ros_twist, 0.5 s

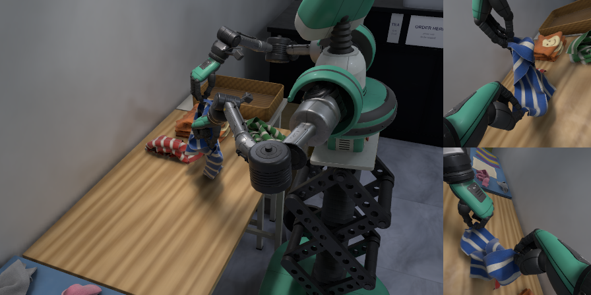R 458 41 289, 0 0 -100, 67 74 0, 0, tips 13 50 120, 20 60 126, 2 54 125, -12 50 122, -28 51 109. L 387 178 203, 0 -1 -100, -88 48 0, 0, tips 16 -41 123, 17 -56 124, 7 -45 63, -10 -43 56, -22 -42 51. Base. Camera -93 1294 978, 31 -78 -55, -94 -35 -3

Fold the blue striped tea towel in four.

right_twist: {linear: {x: -0.010, y: 0.011, z: 0.031}, angular: {x: 0.00, y: 0.00, z: -0.05}}
right_gripper: {position: 0.000}
right_thumb: {thumb_x: 0.000, thumb_y: 0.000, thumb_z: 0.000}
right_index: {index_x: 0.000, index_y: 0.000, index_z: 0.000}
right_middle: {middle_x: 0.000, middle_y: 0.000, middle_z: 0.000}
right_ring: {ring_x: 0.000, ring_y: 0.000, ring_z: 0.000}
right_little: {little_x: 0.000, little_y: 0.000, little_z: 0.000}
left_twist: {linear: {x: 0.049, y: 0.110, z: 0.110}, angular: {x: 0.02, y: 0.00, z: 0.00}}
left_gripper: {position: 0.000}
left_thumb: {thumb_x: 0.000, thumb_y: 0.000, thumb_z: 0.000}
left_index: {index_x: 0.000, index_y: 0.000, index_z: 0.000}
left_middle: {middle_x: 0.000, middle_y: 0.000, middle_z: 0.000}
left_ring: {ring_x: 0.000, ring_y: 0.000, ring_z: 0.000}
left_little: {little_x: 0.000, little_y: 0.000, little_z: 0.000}
cmd_vel: {linear: {x: 0.000, y: 0.000}, angular: {z: 0.000}}
